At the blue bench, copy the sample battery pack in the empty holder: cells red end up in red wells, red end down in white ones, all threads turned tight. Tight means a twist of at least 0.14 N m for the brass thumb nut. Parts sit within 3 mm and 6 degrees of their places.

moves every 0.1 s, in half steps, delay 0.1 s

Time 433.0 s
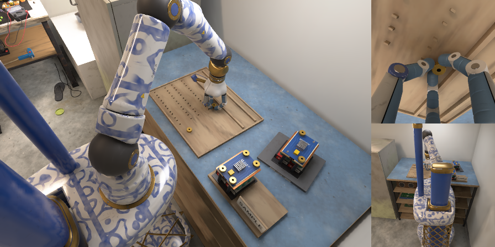C552 R533681415500600500584500555013t500494646i516508646m483509646e486562379

Rt500498500i502501500m498501500
Rt500497500i502501500m498502500
Rt500491500i505503500m495503500
Rt500482500i506504500m493505500
Rt500479501i504503500m495504500
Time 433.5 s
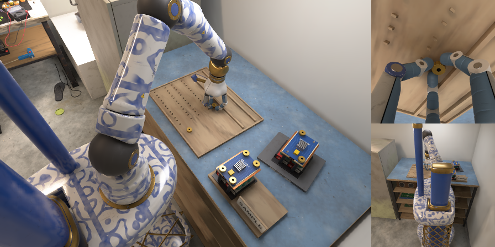C552 R533681415500600500584500555019t500491644i519510646m480510646e486562379

Rt500479503i500501500m499502500
R497504497t500481505i498500500m502499500
R504504501t500481506m503498500
R511504505t500486506m501499500
R509506503t500494505i498499501m503498501
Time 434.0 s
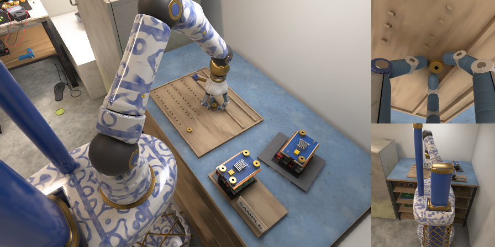C552 R534681416500600500584500555032t500480642i521512646m477513646e487562379

R503510500t500498503i497498500m503498500
Rt500500502i496498500m504498500
Rt500500502i496497500m505498500
Rt500500502i496498500m504498500
Rt500501502i496498500m504498500
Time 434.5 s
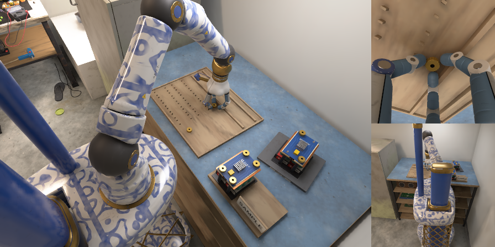C552 R536681416500600500584500555025t500480645i517510646m482511646e488564379

Rt500502501i496498500m504497500
Rt500503501i496497500m504497500
R499504499t500499500i501500500m504497500
Rt500502499i498498499m502499499
Rt500505497i493496496m506496496
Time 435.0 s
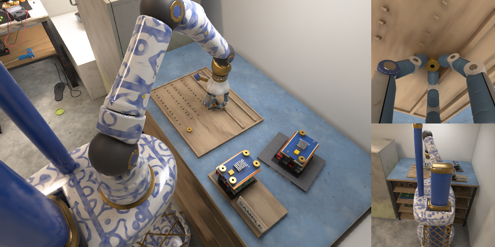C552 R535681416500600500584500555019t500481647i514509647m486508647e488563379

R497502500t500507497i490495495m507495496
R499490499i491495496
R500478500i493495497
R500470500
R500472500
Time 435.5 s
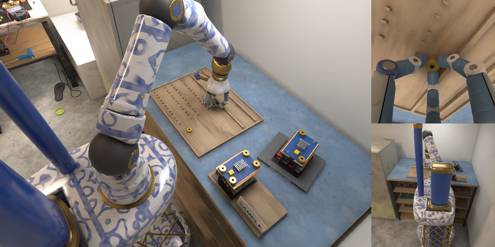C552 R535679416500600500584500555016t500482646i513508646m487507646e487562378

R500482500
hold
hold
hold
R501468499
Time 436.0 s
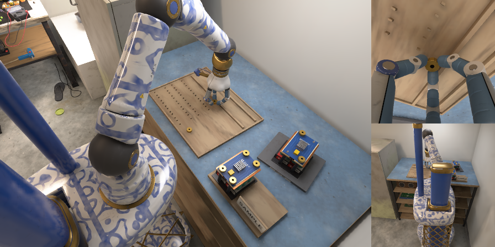C552 R535675416500600500584500555016t500482646i513508646m487507646e486560377

R501434499
R500412500
R506406497500496500500
R525422480500474500500
R550446460500448500500
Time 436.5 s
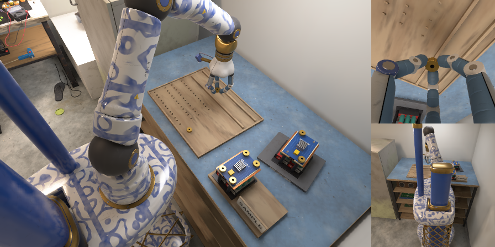C552 R536658416500600501583500556016t500482646i513508646m487507646e482553370

R570474448499430501500i494494496
R580492441499418501500
R583500438500414500500
R584500437500414500500
R584500437500414500500e552512475
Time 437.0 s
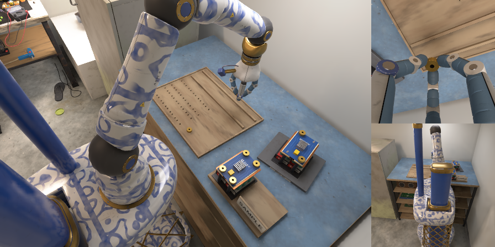C552 R554651402500600500531500595016t500482646i513508646m487507646e493551361

R584500437501412499500e552516472
R584500437501412499500e555518467
R585500435500412500500e557524464
R584500437501414499500e557526464
R584500437501414499500
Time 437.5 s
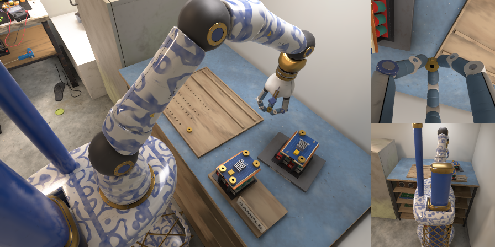C552 R577651384499600500452500587016t500482646i513507646m487507646e509556352

R583500435501412499500
R583500438501412499500
R584500437501414499500
R583502438501416499500
R569510447501430499500
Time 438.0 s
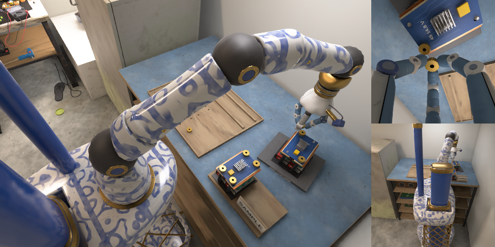C552 R602651364499600500401499516016t500482646i513507646m487507646e525568341

R549518464501448499500
R527512481500472497500
hold
R500498500499498499500
hold
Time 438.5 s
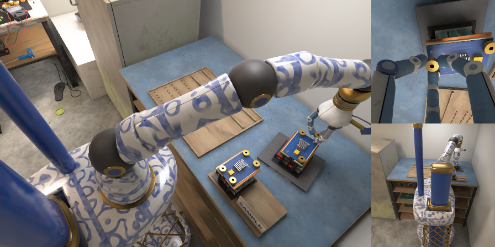C552 R611653357500600500401500484016t500482646i513507646m487507646e533578336

hold
R501518499
R503532497
R503528497e507510490
R501514499
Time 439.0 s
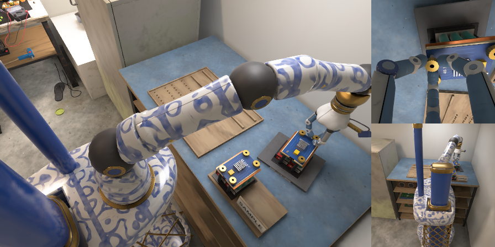C552 R611658357500600500401500483016t500482646i513507646m487507646e534580337

R500506500
R500506503
hold
hold
R500502503500548500500t500508497i491494496m506495497
R503502503500596500500i490494495m507494496
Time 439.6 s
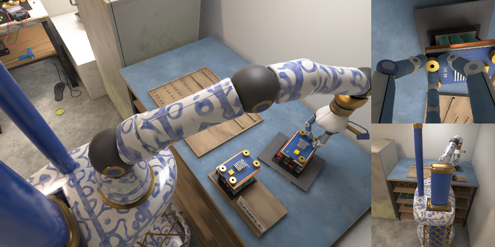C552 R612659357500600500401500483016t500482646i514508646m488507646e535581335

R504502501500612500500t500509496
R504502501500614500500
R504502501500614500500i489493494
R506502500500614500500
R506502500500614500500
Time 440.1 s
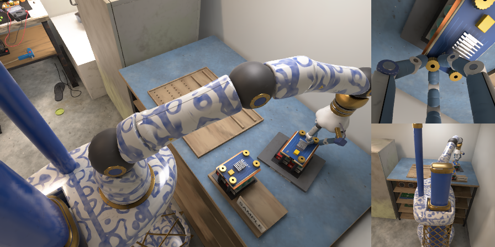C552 R612659357500600500424500565016t500483646i514508646m488508646e534581339

R507502498499614501500
R506502497499614501500i489494495m506492496
R506502494499614499500
R504502493499614499500
R504502493500614500500
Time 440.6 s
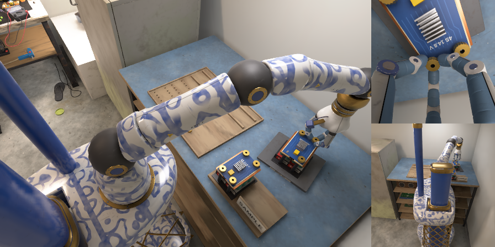C552 R613659357500600500520500598016t500483646i515507646m489508646e534583343

R503502491500614500500t501508497i488494494m505493496
R501502493497614500500
R500502492497612500500
R500502492500614500500
R497502492500616500500e496502518
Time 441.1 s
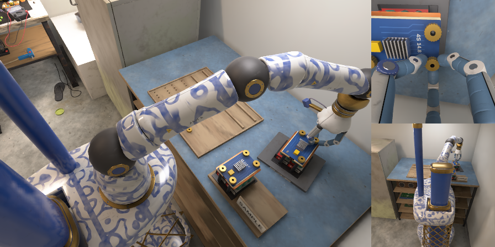C552 R613659356500600500598500520016t500482646i514507646m489507645e533583346

R497502492499614501500
R496502493497612500500
R496502493497614500500
R494502494499614501500
R494502497499616501500t501509496i488495494m504493497
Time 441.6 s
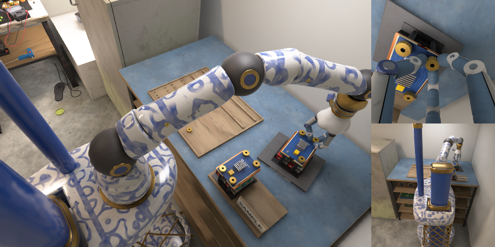C552 R612659356500600501573500431016t500482646i515507646m489507645e531584350

R494500497497614500500
R496500499497614500500
R496502499499614501500
R496502501499614501500t501507497i491497496m504496498
R497502503499614501500t500503499i498499499m502499499
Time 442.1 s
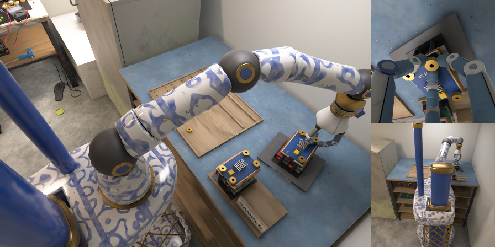C552 R612659356500600501465501406016t500481647i513507646m487506646e530585354

R497500503499608501500t500499500i501500500m500501500
R499500501499568501500i502500500m499500500
Rt500498500i502501500m498500500
Rt500498500i502502500m498501500
Rt500496500i505503500m494503500
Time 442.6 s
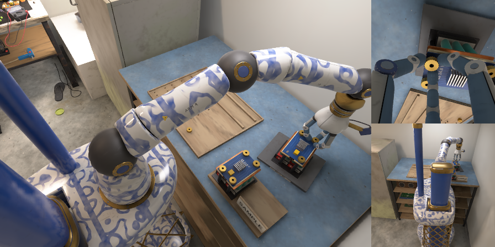C552 R611659357500600500412500453020t500479647i516507646m486507646e530587356

Ri504503500m494504500
Rt500499500
Ri501502501
Rm499501501
R500500500
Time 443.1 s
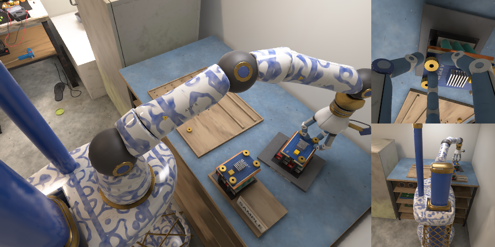C552 R611659357499600500412500453030t500476647i520511646m480511646e530587356

hold
Rm499501500
R501500499
hold
R501500499
R503500500
R504500499500494500500t500502500i498499500m502499500
